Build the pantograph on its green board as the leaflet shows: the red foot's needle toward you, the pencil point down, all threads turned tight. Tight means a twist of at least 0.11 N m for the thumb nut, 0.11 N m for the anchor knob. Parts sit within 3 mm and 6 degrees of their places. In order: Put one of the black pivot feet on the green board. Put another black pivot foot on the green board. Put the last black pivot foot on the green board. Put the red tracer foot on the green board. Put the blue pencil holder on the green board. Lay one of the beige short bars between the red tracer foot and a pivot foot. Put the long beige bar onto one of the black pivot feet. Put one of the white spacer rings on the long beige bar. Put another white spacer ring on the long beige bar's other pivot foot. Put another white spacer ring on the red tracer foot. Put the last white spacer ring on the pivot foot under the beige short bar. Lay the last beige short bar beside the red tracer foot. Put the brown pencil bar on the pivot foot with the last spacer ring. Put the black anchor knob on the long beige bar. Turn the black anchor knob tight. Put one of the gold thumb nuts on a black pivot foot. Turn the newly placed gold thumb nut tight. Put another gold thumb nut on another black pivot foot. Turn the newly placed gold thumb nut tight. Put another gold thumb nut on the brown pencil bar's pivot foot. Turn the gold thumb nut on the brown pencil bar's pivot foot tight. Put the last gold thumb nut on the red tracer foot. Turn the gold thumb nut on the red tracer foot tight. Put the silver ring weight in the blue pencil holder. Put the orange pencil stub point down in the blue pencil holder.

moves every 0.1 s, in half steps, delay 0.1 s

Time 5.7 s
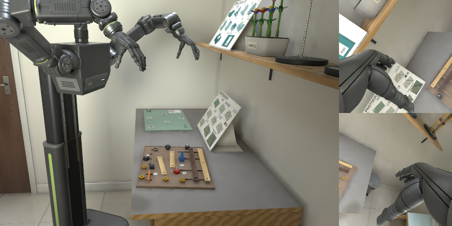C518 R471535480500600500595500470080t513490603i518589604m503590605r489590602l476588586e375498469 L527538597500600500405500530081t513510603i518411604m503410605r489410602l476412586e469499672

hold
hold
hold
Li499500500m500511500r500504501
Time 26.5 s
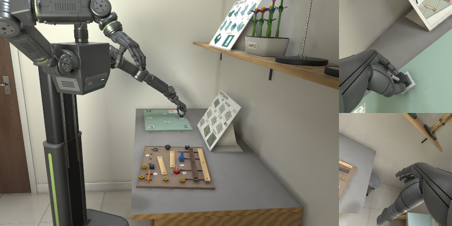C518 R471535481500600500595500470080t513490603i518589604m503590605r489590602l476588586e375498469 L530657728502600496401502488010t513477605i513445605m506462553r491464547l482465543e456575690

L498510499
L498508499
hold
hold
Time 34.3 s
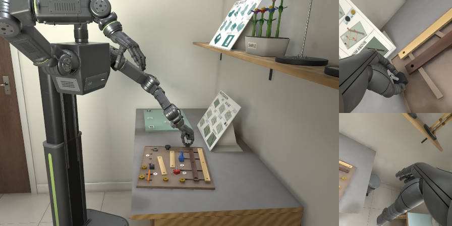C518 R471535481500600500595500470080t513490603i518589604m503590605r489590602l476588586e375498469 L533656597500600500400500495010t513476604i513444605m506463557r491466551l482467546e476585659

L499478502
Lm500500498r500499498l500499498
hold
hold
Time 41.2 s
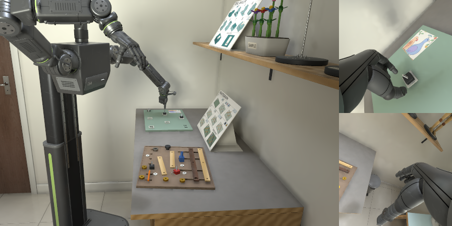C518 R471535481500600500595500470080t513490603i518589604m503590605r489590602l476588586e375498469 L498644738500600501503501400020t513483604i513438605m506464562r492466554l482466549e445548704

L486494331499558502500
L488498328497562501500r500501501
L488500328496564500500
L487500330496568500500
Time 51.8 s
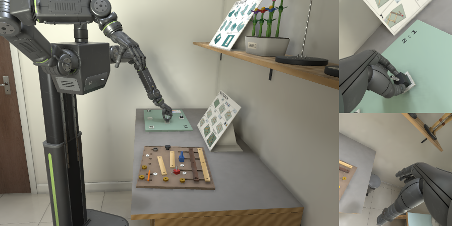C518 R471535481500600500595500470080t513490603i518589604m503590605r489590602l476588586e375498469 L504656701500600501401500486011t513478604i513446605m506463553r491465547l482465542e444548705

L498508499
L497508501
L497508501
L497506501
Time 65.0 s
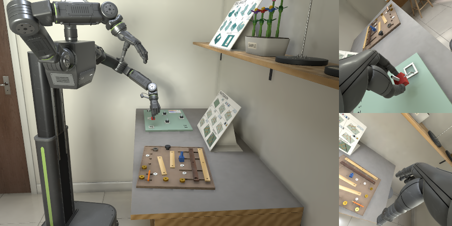C518 R468535526500600500600500490080t513490603i518589604m503590605r489590602l476588586e377498495 L479648687500600499477501597011t512478604i513446605m505463552r491464547l481465542e416569729

L465506653500516500500
L466510647502514501500
L472528614502512501500
L482544573
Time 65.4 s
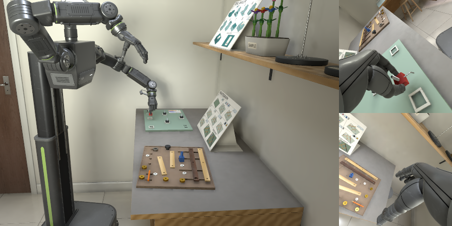C518 R468535526500600500600500490080t513490603i518589604m503590605r489590602l476588586e377498495 L473650714500600499486501599011t512478604i513446605m505463552r491464547l481465542e411565732

L489540533
L496522511503502499500
hold
hold
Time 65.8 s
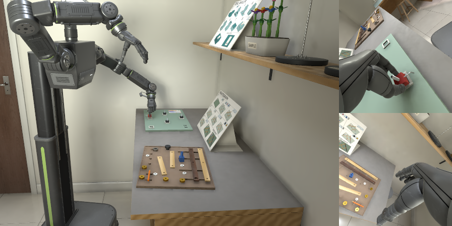C518 R468535526500600500600500490080t513490603i518589604m503590605r489590602l476588586e377498495 L471656721500600499488501599011t512478604i513446605m505463552r491464547l481465542e413570730

hold
hold
hold
L499498497
hold
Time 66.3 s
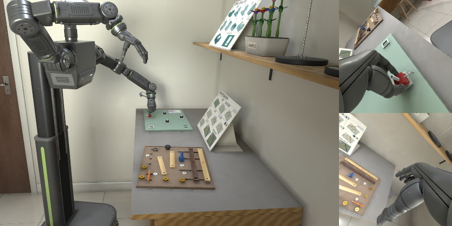C518 R468535526500600500600500490080t513490603i518589604m503590605r489590602l476588586e377498495 L471656721500600500488500599011t512478604i513446605m505463552r491464547l481465542e413570730

L498498496
hold
hold
Lt502488497
hold
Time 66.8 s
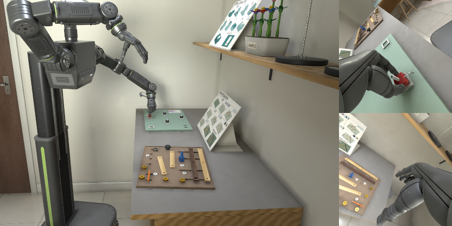C518 R468535526500600500600500490080t513490603i518589604m503590605r489590602l476588586e377498495 L471656721500600500488500599011t512478604i513446605m505463552r491464547l481465542e413570730

L501500498500498500500
L503502495499496502500
L504504493
L501508494
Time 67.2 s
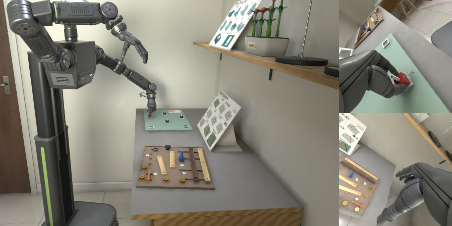C518 R468535526500600500600500490080t513490603i518589604m503590605r489590602l476588586e377498495 L471656721500600499487501599011t513478604i513446605m505463552r491464547l481465542e413570729

L500512496
L498512499
L498510499
hold
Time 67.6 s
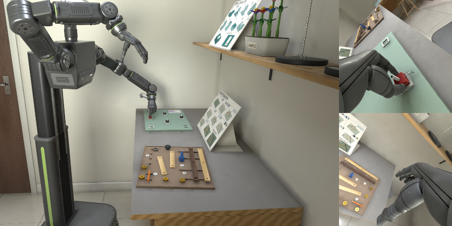C518 R468535526500600500600500490080t513490603i518589604m503590605r489590602l476588586e377498495 L472658720500600499487501599011t513478604i513446605m505463552r491464547l481465542e414572728

L498502499
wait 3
Lt501493498i501507498
Lt500499500i500501500
Lt500501500i500499500
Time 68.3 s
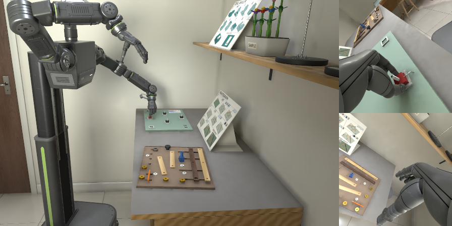C518 R468535526500600500600500490080t513490603i518589604m503590605r489590602l476588586e377498495 L472659720500600499487501599011t513478604i513446605m505463552r491464547l481465542e414573728

Lt500501500i500499500
Lt500502500i500498500
Lt500503500i500498500
Lt500505500i500494500m500501503r500500501l500501502
Lt500503500m500501506r500501503
Lm500502506r500502506l501502505
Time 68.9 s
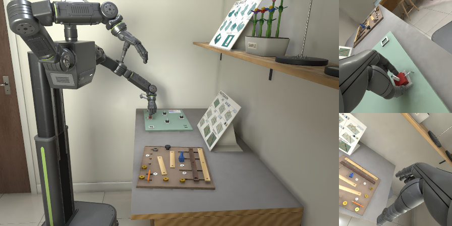C518 R468535526500600500600500490080t513490603i518589604m503590605r489590602l476588586e377498495 L472659720500600499487501599017t513482604i513441606m505463553r491464547l481465543e414573728

Lm500500505l501501503
L498488499m500499504r500500502
L498462499m500499503r500500502l500500501
L497436501l500500501
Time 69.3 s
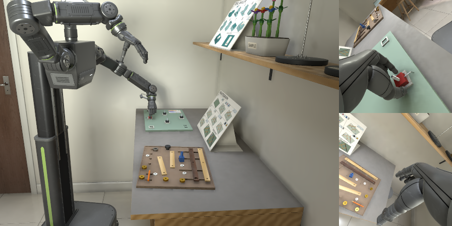C518 R468535526500600500600500490080t513490603i518589604m503590605r489590602l476588586e377498495 L472659720500600499487501599020t513483604i513438606m505464560r491466552l482467547e414573728

L497420501m500500501r500501502
L496424500m500500501r500500502l500500501
L497452498l500500501
L498478499l500500501
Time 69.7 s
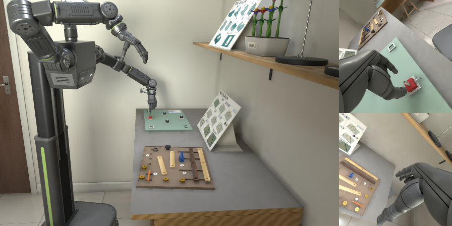C518 R468535526500600500600500490080t513490603i518589604m503590605r489590602l476588586e377498495 L472647720500600500486500599020t513484604i513438606m505464562r491467554l482467548e410564733

Ll501500501
hold
hold
Ll500500501 B500499498
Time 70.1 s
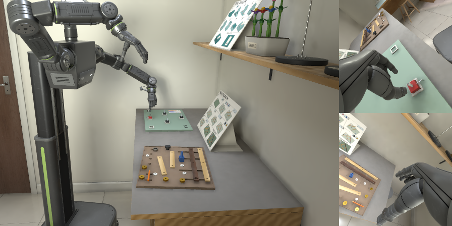C518 R468535526500600500600500490080t513490603i518589604m503590605r489590602l476588586e377498495 L472644720500600499486501599020t513484604i513438606m505464562r491466555l482467549e409563734

B500497488
B500493472
B499489456
L497496493500498500500 B499485444
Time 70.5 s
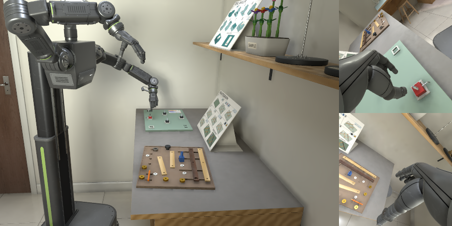C518 R465534522500600499599500486080t513490603i518589604m503590605r489590602l476588586e372498493 L476644715500600499490501600020t513484604i513438606m505464562r491466555l482467550e414563730

B499483435
B499482431
B499483431
B499484435
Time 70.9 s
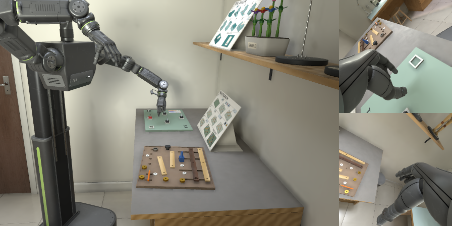C518 R444535496500600500595500468080t513490603i518589604m503590605r489590602l476588586e348498487 L491644684499600499508501600020t513484604i513438606m505464562r491466555l482467550e433563712

B499486443
B499488456
B499492471
B500497487
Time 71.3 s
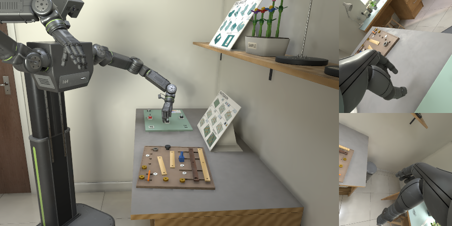C518 R420535477500600500588500452080t513490603i518589604m503590605r489590602l476588586e323498485 L500644653499600499526501597020t513484604i513437606m505464562r491466555l482467550e449563690

hold
hold
hold
hold
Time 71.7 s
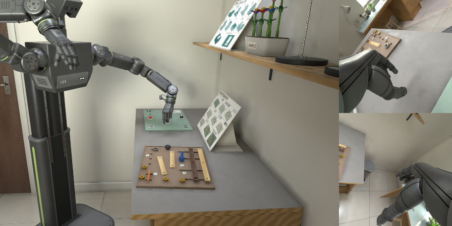C518 R419535476500600500587500451080t513490603i518589604m503590605r489590602l476588586e323498485 L501644652499600499527501596020t513484604i513437606m505464562r491466555l482467550e450563690

hold
L486496461500492500500t500498500i500503500
L478498424500482500500t500496499i500504499
L470500382500474500500t501491498i501509498m500500498r500500498l500500498
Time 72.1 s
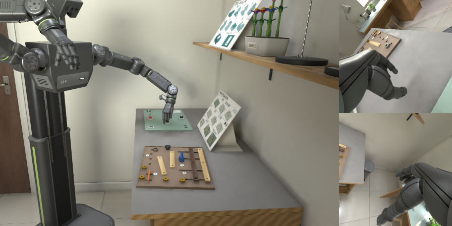C518 R419535476500600500587500451080t513490603i518589604m503590605r489590602l476588586e323498485 L501644650499600499526501597020t513483604i513438606m505464562r491466555l482467550e450563690

L467500359501468498500t500499500i500502500m499500500r501500500l501500500
L471498345501464498500t500497500i500504500m500500499l501500500
L480498339498460499500t499503501i499496501m500500501r500500501l500500501
L495496336498458499500e535532444
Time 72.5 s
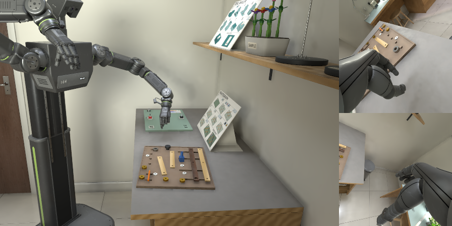C518 R419535476500600500587500451080t513490603i518589604m503590605r489590602l476588586e323498485 L496645627499600501508499600013t513479604i513443605m505464561r492466555l482467550e450564689

L513496338498456499500i500497500e544536426
L533496343499452497500i500499500
L552496347499448497500t500501500
L568498354499446497500
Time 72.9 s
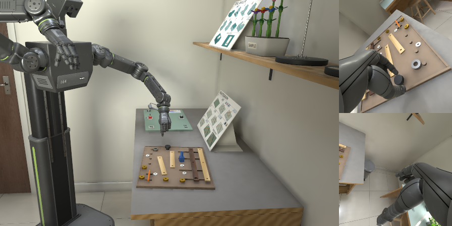C518 R419535476500600500587500451080t513490603i518589604m503590605r489590602l476588586e323498485 L498645599499600501481499598015t512480604i513441605m505464562r492466555l482467550e457570677

L579496359499444497500
L586498367499442497500
L588496376499444497500
L575496398500452496500
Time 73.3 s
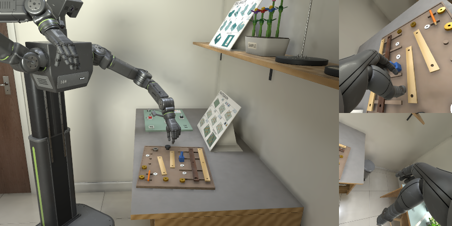C518 R419535476500600500587500451080t513490603i518589604m503590605r489590602l476588586e323498485 L514645571499600500446499584016t512481604i513440605m505464562r492466555l482467550e465579648

L557498424500462496500
L533498457
L515498483501488498500
L503498499501496498500
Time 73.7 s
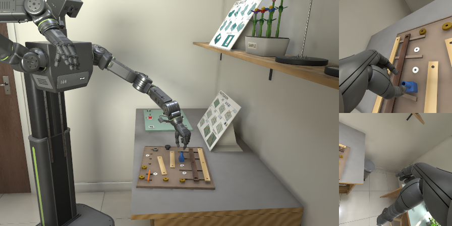C518 R419535475500600500587500451080t513490603i518589604m503590605r489590602l476588586e323498485 L523644558500600500431500572016t512481604i513440605m505464562r492466555l482467550e466580635

hold
hold
hold
hold
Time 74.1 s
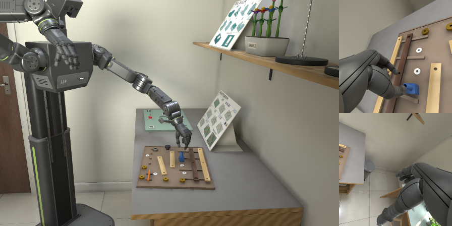C518 R419535476500600500587500451080t513490603i518589604m503590605r489590602l476588586e323498485 L524644558500600500429500571016t512481604i513440605m505464562r492466555l482467550e466580634

hold
L500498504
hold
hold
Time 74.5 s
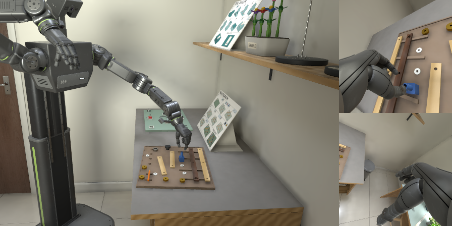C518 R419535476500600500587500451080t513490603i518589604m503590605r489590602l476588586e323498485 L524644558500600501429500571016t512481604i513440605m505464562r492466555l482467550e466580634

hold
L498516508
L499532513
L497542512500498500500
L498540508
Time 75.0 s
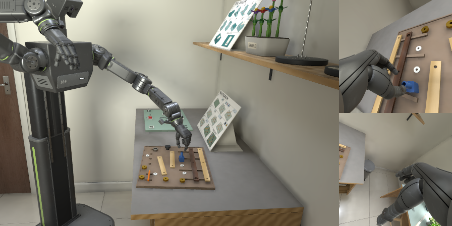C518 R419535476500600500587500451080t513490603i518589604m503590605r489590602l476588586e323498485 L524647559500600501429500571016t512481604i513440605m505464562r492466555l482467550e465581634

L498534503
L499526502
L499514502
hold
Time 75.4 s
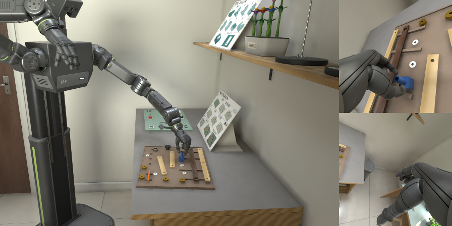C518 R419535476500600500587500451080t513490603i518589604m503590605r489590602l476588586e323498485 L524654560500600501429500570016t512481604i513440605m505464562r492466555l482467550e463584631

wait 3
Lt500498500i500503500
Lt500495500i500505500
Li500505500
Lt500496500i500505500
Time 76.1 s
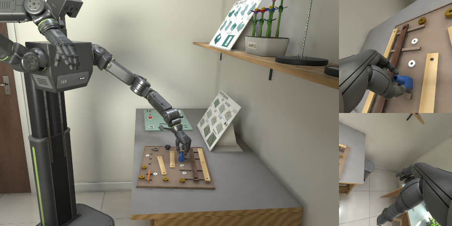C518 R419535476500600500587500451080t513490603i518589604m503590605r489590602l476588586e323498485 L524655560500600501429500570013t512479604i513442605m505464562r492466555l482467550e463584631

Lt500497500i500505500
Lt500497500i500505500
Lt500497500i501505500
Lt500496500i501505500
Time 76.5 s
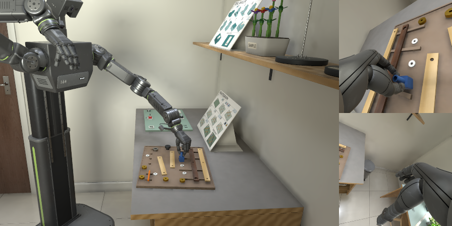C518 R419535476500600500587500451080t513490603i518589604m503590605r489590602l476588586e323498485 L524654560500600501429500570005t513474604i513449606m505464562r492466555l482467550e463584631

Lt500496500i501506500
Lt500497499i500504498
Lt501492497i501508496m500500498r500500498l501500498
Lt501488496i502512495m500500497
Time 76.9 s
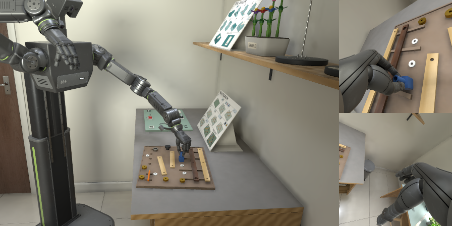C518 R419535476500600500587500451080t513490603i518589604m503590605r489590602l476588586e323498485 L524654560500600501429500570003t512473605i513451606m505464562r492466555l482467550e463584631

L496496502i502511496r500500497
L496482502m500500497l500500498
L499466502r500500498e512484514
L499450502m500500497r500500498l500500498e517478519
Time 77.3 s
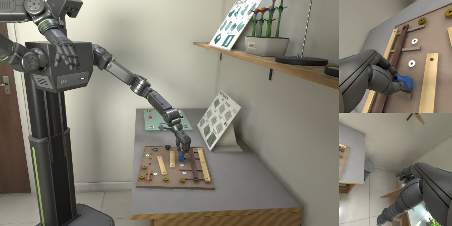C518 R419535476500600500587500451080t513490603i518589604m503590605r489590602l476588586e323498485 L524654560500600501429500570002t513473604i514452605m505463559r492466552l482467548e463584631

L499444502
L498456503t502489496m500500497r500500498l501499498
hold
Lm500500498r500500498l500500498
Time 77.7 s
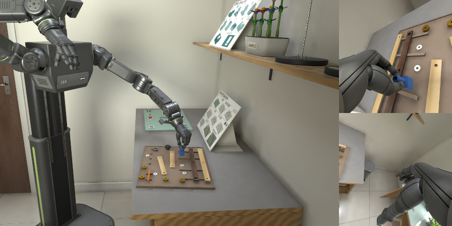C518 R419535476500600500587500451080t513490603i518589604m503590605r489590602l476588586e323498485 L524645560500600501429500570002t513472604i514452605m505463555r492466550l482466545e466580636

hold
Lt501489497m500499498r500499498l500500499
hold
L497498501e490516494
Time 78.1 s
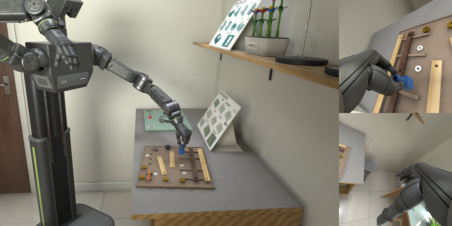C518 R419535476500600500587500451080t513490603i518589604m503590605r489590602l476588586e323498485 L524645560500600501429500570002t513472604i514452605m505463553r492466548l482466544e466580636

Le480532490
Le471544485
Le466546482
L499500502e465546477
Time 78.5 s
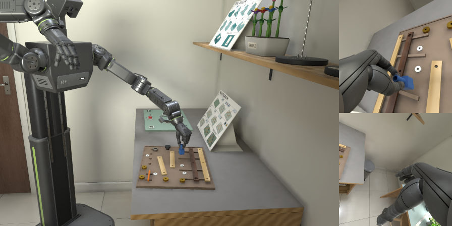C518 R419535476500600500587500451080t513490603i518589604m503590605r489590602l476588586e323498485 L524644560500600500429500570003t513472604i514452605m505462553r492466548l482466544e462586634

Le465544472
Le465540470
L498500503500500500500e471530474
Le482516483
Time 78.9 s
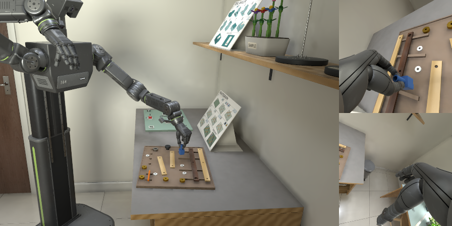C518 R419535476500600500587500451080t513490603i518589604m503590605r489590602l476588586e323498485 L524644560500600500429500570003t513472604i514452605m505462553r492466548l482466544e457592631

hold
hold
hold
L508498542498502499500
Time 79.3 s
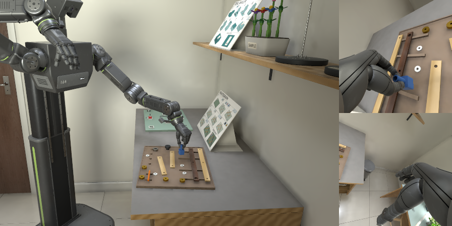C518 R419535476500600500587500451080t513490603i518589604m503590605r489590602l476588586e323498485 L524645560500600500429500570003t513472604i514452605m505462553r492466548l482466544e455595629

L515496584498504499500
L521496629498508499500
L519498651500510500500
L516498665500510500500
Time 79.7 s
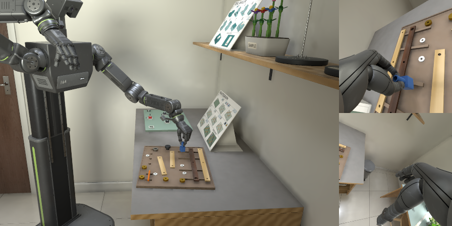C518 R419535475500600500587500451080t513490603i518589604m503590605r489590602l476588586e323498485 L526644575500600500431501573003t513472604i514452605m505462553r492466548l482466544e454595644

L510498667500510500500
L499498667498510499500
L486498664498512499500
L468498663500512500500
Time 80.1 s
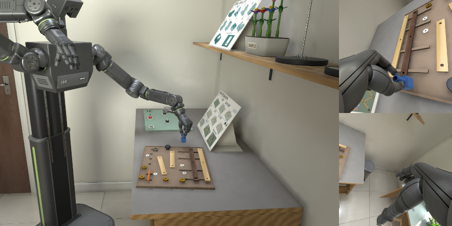C518 R419535476500600500587500451080t513490603i518589604m503590605r489590602l476588586e323498485 L528644601501600499435501576003t513472604i514452605m505462553r492466548l482466544e451593660

L450498659500512500500
L432500653500510500500
L419500645500508500500
L406500638500506500500
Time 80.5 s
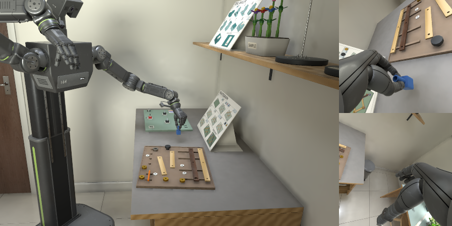C518 R419535476500600500587500451080t513490603i518589604m503590605r489590602l476588586e323498485 L520644629502600499441502581003t513472604i514452605m505462553r492466548l482466544e441587681

L397498630500506500500
L388498622e396450580
L380500615499502502500e380470561
L374500614499498502500e364486545
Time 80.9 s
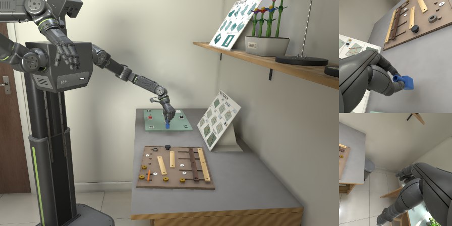C518 R419535476500600500587500451080t513490603i518589604m503590605r489590602l476588586e323498485 L503644653503600498444503583003t513472604i514452605m505462553r492466548l482466543e425576699

L376504610e357504525
L401524588e383526500
L432542560502498501500
L464540530
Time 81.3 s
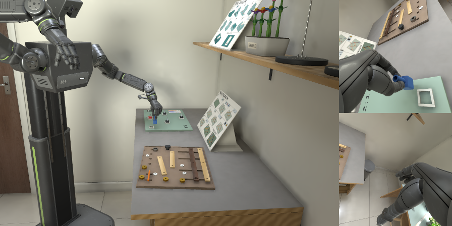C518 R419535476500600500587500451080t513490603i518589604m503590605r489590602l476588586e323498485 L482645671503600497444504582003t513472604i514452605m505462553r492466548l482466543e402576704

hold
hold
L497502501
hold
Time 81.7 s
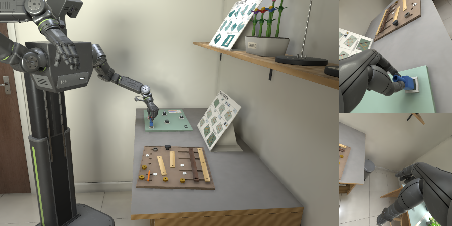C518 R419535476500600500587500451080t513490603i518589604m503590605r489590602l476588586e323498485 L478650674503600498443503582003t513472604i514452605m505462553r492466548l482466543e397579703

hold
L498502499
L499506497501500503500
L499510497
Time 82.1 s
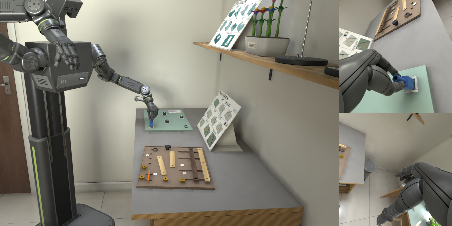C518 R419535476500600500587500451080t513490603i518589604m503590605r489590602l476588586e323498485 L477650674502600498443503582003t513472604i514452605m505462553r492466548l482466543e398579703

L498510499
L497510501
L497510501
hold
